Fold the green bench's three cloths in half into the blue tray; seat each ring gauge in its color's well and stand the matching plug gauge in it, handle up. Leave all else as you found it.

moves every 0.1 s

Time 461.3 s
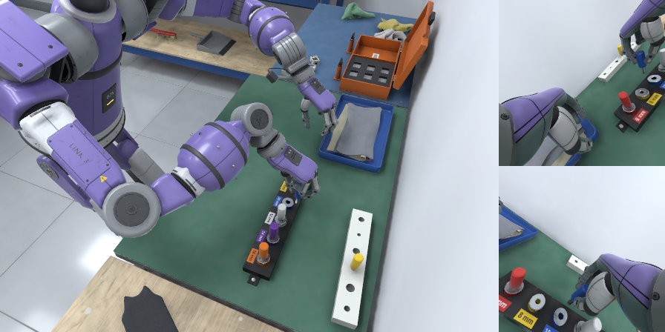C547 R528660380507600497592493461012t515534623i524561625m507561625r490543556e447626339 L545658434506600496421507561035t515478624i524428625m506428625r490460566e491607519

R490503506i500496499
R490503505
R491503504
R493502503
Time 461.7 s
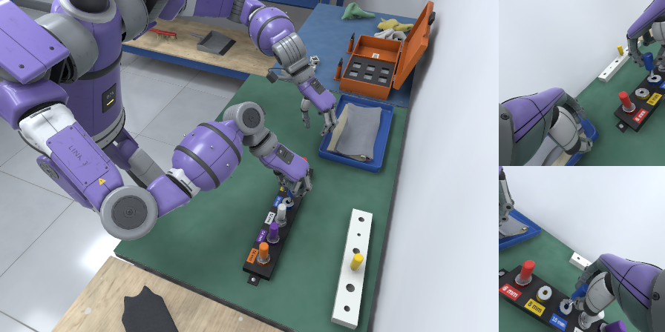C547 R524662382506600497592493461012t515534623i524561625m507561625r490543556e445628339 L545658434506600496421507561035t515478624i524428625m506428625r490460566e491607519

R495502502
R497501502
hold
hold
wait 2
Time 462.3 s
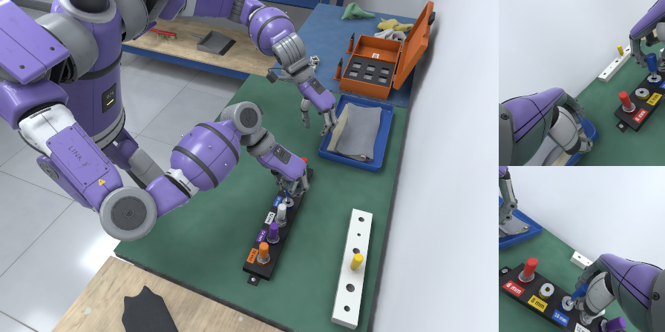C547 R523662382506600497592493461012t515534623i524561625m507561625r490543556e445628339 L545658434506600496421507561035t515478624i524428625m506428625r490460566e491607519

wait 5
Rt501511497i499495499m499493497
R500501499501500499500
hold
R500502499501500500500e499498497
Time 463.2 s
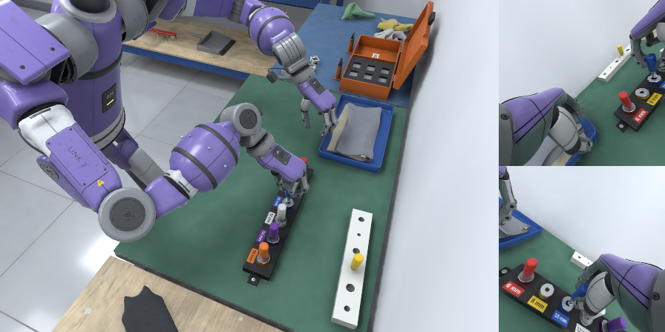C547 R523662382507600498592493461012t515534624i524561625m506560625r490543556e444629339 L545658434506600496421507561035t515478624i524428625m506428625r490460566e491607519

R500502499501500500500
R500501499501500499500
R500501500
R500501500501500500500
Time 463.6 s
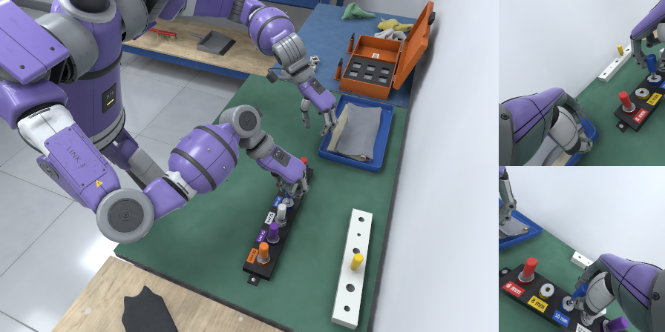C547 R523663382508600499592493461012t515534624i524561625m506560625r490543556e444628338 L545658434506600496421507561035t515478624i524428625m506428625r490460566e491607519

R500501500501500500500
R500500499
hold
hold
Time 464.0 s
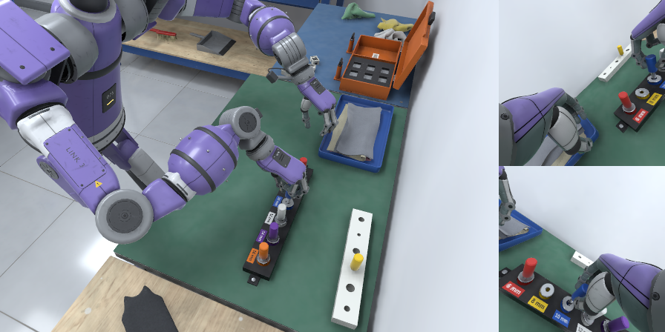C547 R523663382508600500592493461012t515534624i524561625m506560625r490543556e443628338 L545658434506600496421507561035t515478624i524428625m506428625r490460566e491607519

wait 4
R500501500t502511496m500495497
hold
R500501500
R500501500
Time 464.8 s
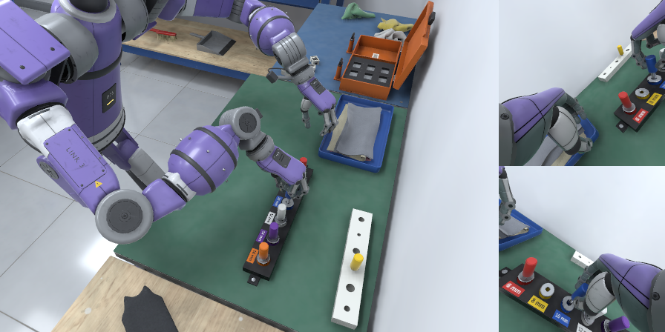C547 R523663382508600500592493461012t516534623i524562625m506560624r490543556e443629338 L545658434506600496421507561035t515478624i524428625m506428625r490460566e491607519

R500502500
hold
R500502500
hold
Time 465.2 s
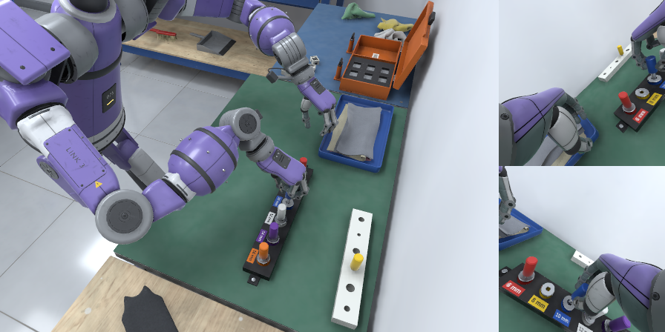C547 R523664382508600500592493461012t516534623i524562625m506560624r490543556e443629338 L545658434506600496421507561035t515478624i524428625m506428625r490460566e491607519

R500501500
R500501500t500511497i498494498m500495499
hold
hold
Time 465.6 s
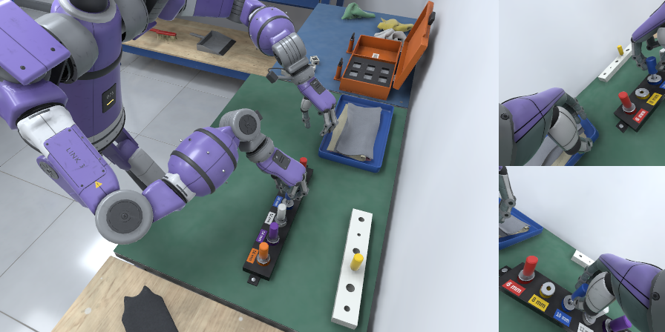C547 R523665382508600500592493461012t515534623i524562625m506560625r490543556e443629338 L545658434506600496421507561035t515478624i524428625m506428625r490460566e491607519

hold
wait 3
R500501500
hold
R500502500
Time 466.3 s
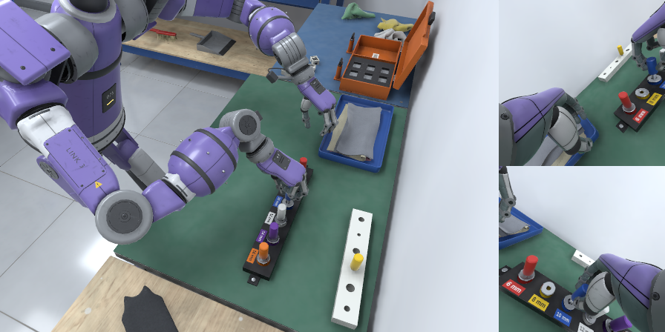C547 R523665382508600500592493461012t515534624i524562625m506560625r490543556e443629338 L545658434506600496421507561035t515478624i524428625m506428625r490460566e491607519

R500502500
R500503501
R500503500
R500503500
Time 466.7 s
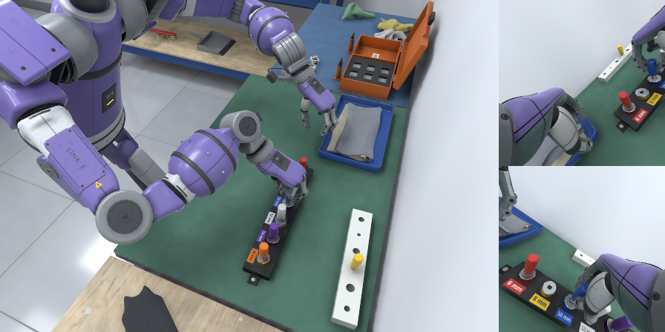C547 R523666382508600500592493461012t515534624i524562625m506560625r490543556e443630338 L545658434506600496421507561035t515478624i524428625m506428625r490460566e491607519

R500503500
R500503500
R500502500
R500502499
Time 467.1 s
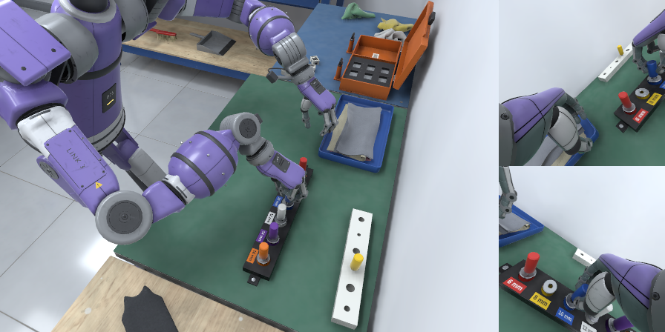C547 R523667382508600500592493461012t515534624i524562625m506560625r490543556e442630339 L545658434506600496421507561035t515478624i524428625m506428625r490460566e491607519

R500502500
R500502500
hold
R500501500
hold
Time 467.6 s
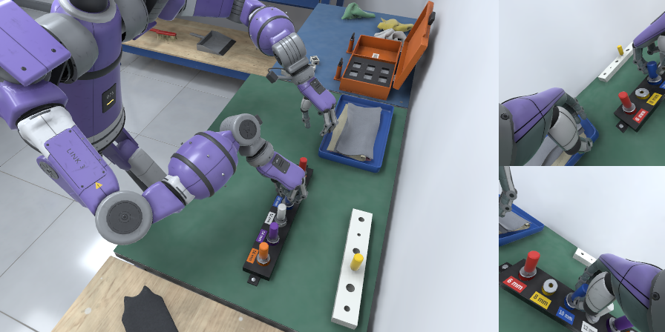C547 R523668382508600500592493461012t515534624i524561625m506560625r490543556e442630339 L545658434506600496421507561035t515478624i524428625m506428625r490460566e491607519

hold
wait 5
R500500500t500510497
hold
Rt500505499i500497499m500498499
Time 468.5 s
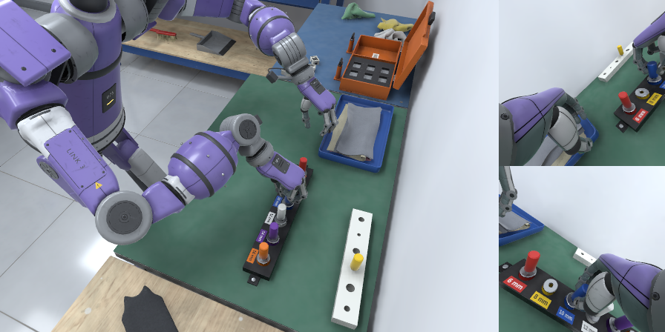C547 R523668382508600500592493461012t515534624i524561625m506560625r490543556e442630339 L545658434506600496421507561035t515478624i524428625m506428625r490460566e491607519

Rt501500500i500501500m500499500
Rt500499500m500501500
Rt500499500i500502500m500502500
Rt500498500i500502500m500503500
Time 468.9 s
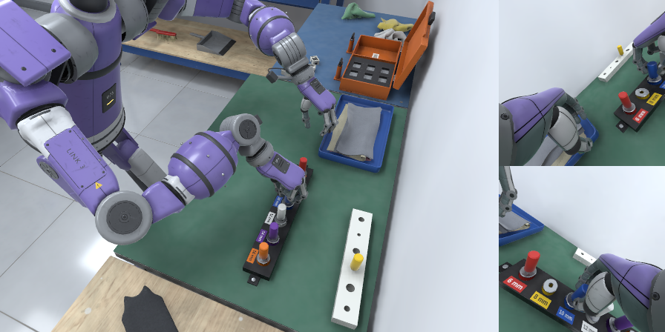C547 R523668382508600500592493461015t515532624i524563625m506562625r490543556e442630339 L545658434506600496421507561035t515478624i524428625m506428625r490460566e491607519

Rt500498500i500503500m500503500
Rt500498500
Rt500498500m500503500r500498504
Rt500498500r500497506
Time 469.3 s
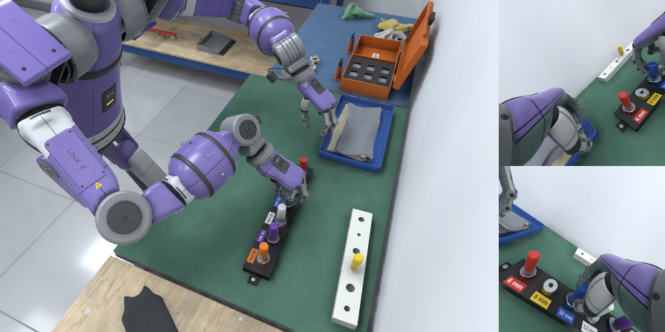C547 R523668382508600500592493461021t515530624i524566625m506565625r490542557e442630339 L545658434506600496421507561035t515478624i524428625m506428625r490460566e491607519

Rt500498500r500497507
Rt500496500i500503500m500503500r500499506
Rt500496500
Rr500501502
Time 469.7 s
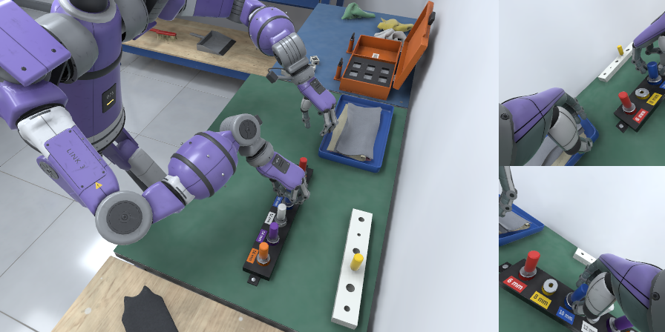C547 R523668382508600500592493461027t515526624i524568625m506568625r490540565e442630339 L545658434506600496421507561035t515478624i524428625m506428625r490460566e491607519

hold
Rt500497500i500502500m500503500
hold
Ri500502500
hold
R500499500i500501500
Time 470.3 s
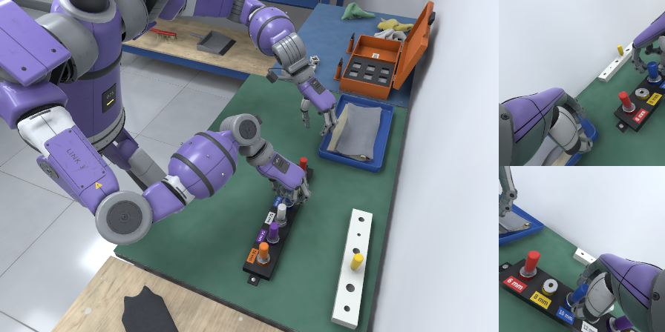C547 R523668382508600500592493461034t515522624i524571625m506572625r490540566e442630339 L545658434506600496421507561035t515478624i524428625m506428625r490460566e491607519

R500498500
R500495500
R500493500
R500491500
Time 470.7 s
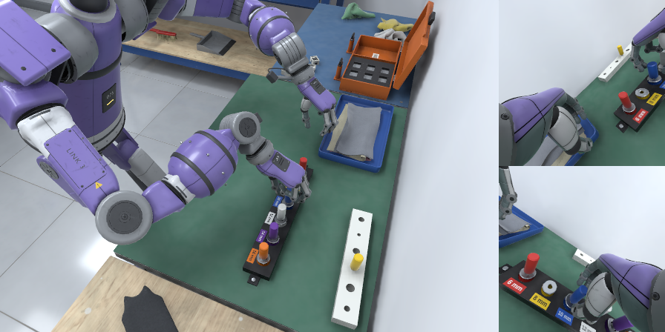C547 R523666382508600500592493461034t515522624i524572625m506572625r490540566e442630339 L545658434506600496421507561035t515478624i524428625m506428625r490460566e491607519

R500489500
R500488500
R500488500
R500489500
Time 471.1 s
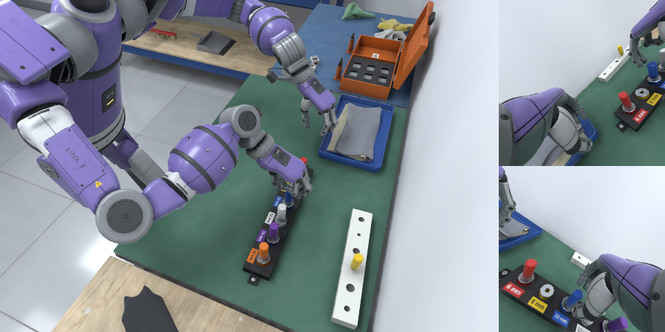C547 R523662382508600500592493461034t515522624i524572625m506572625r490540566e443628338 L545658434506600496421507561035t515478624i524428625m506428625r490460566e491607519

R500489500e504493497
R500491500
R500494500
hold
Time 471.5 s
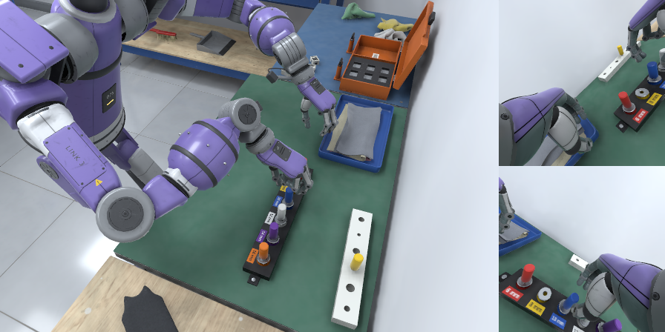C547 R523658382508600500592493461034t515522624i524572625m506572625r490540566e445626337 L545658434506600496421507561035t515478624i524428625m506428625r490460566e491607519

R500499500
hold
hold
R502500499
R504499498
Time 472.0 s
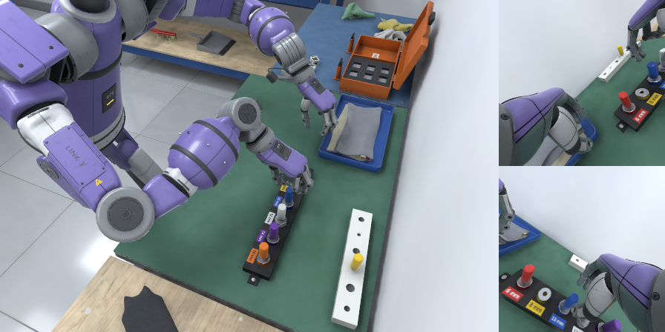C547 R523658382508600500592493461034t515522624i524572625m506572625r490540566e445626337 L545658434506600496421507561035t515478624i524428625m506428625r490460566e491607519

R507498496499500501500
R510498493
R513499490498500501500
R515499487
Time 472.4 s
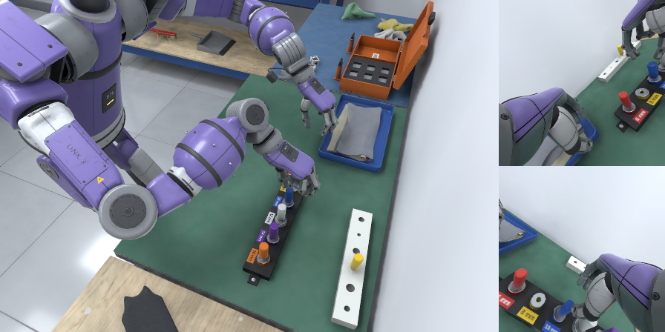C547 R527657379506600498592494461034t515522624i524572625m506572625r490540566e447625338 L545658434506600496421507561035t515478624i524428625m506428625r490460566e491607519

R516499483499500500500
R516499480
R517500476
R517501475
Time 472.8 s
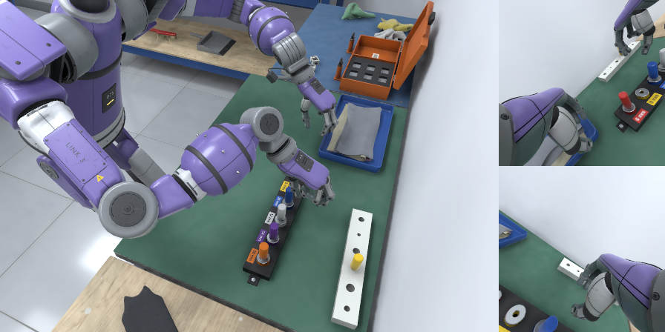C547 R534657371506600498592493461034t515522624i524572625m506572625r490540566e448622337 L545658434506600496421507561035t515478624i524428625m506428625r490460566e491607519

R516501474e501491494
R516501473
R517501473
R517501475
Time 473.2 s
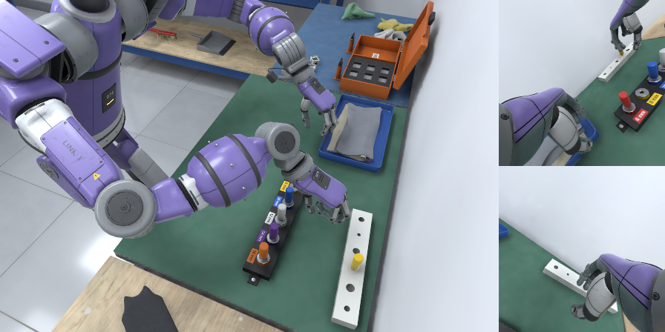C547 R541658360506600498592494461034t515522624i524572625m506572625r490540566e448619335 L545658434506600496421507561035t515478624i524428625m506428625r490460566e491607519

R517500474
R517501473
R517501473
R516500475
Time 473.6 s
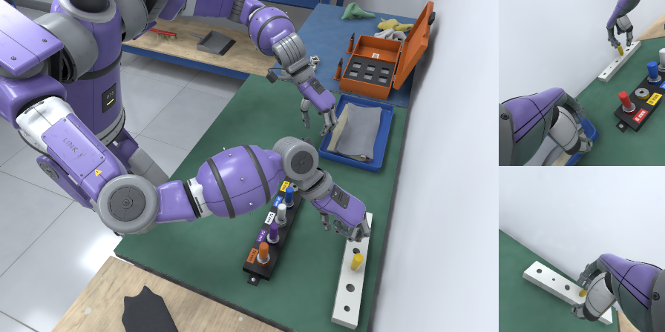C547 R548658349506600498592494461034t515522624i524572625m506572625r490540566e451616336 L545658434506600496421507561035t515478624i524428625m506428625r490460566e491607519

R515501477
R514501479
R511501483
R507502488
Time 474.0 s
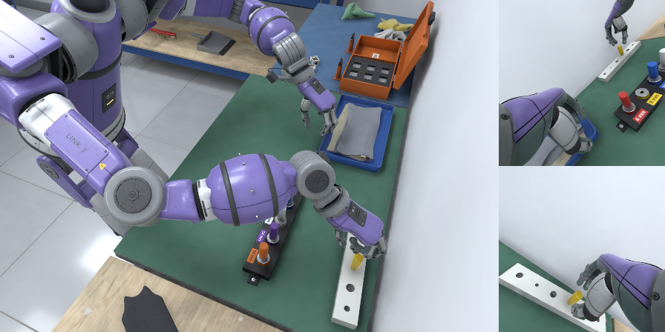C547 R554658340506600498592494461034t515522624i524572625m506572625r490540566e454614338 L545658434506600496421507561035t515478624i524428625m506428625r490460566e491607519

R505502492
R504502495
R502501498499500500500
R501501499
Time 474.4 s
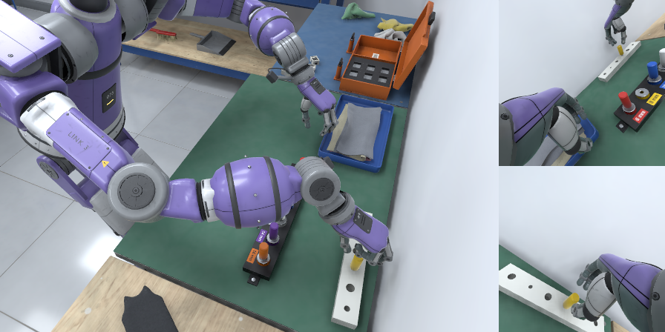C547 R555659337506600497592493461034t515522624i524572625m506572625r490540566e455613339 L545658434506600496421507561035t515478624i524428625m506428625r490460566e491607519

hold
hold
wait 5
R500501500
R500503500
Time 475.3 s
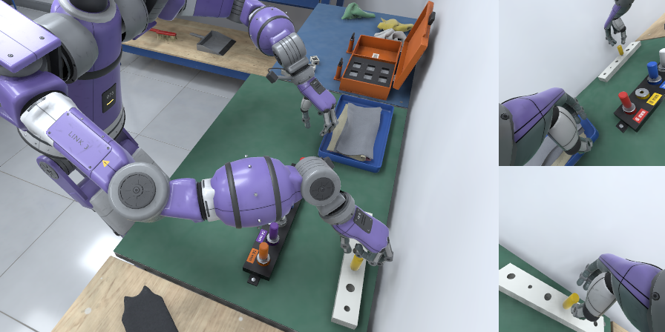C547 R555659337506600497592493461034t515522624i524572625m506572625r490540566e455613339 L545658434506600496421507561035t515478624i524428625m506428625r490460566e491607519

R500505500
R500506500
R500507500
R500509500
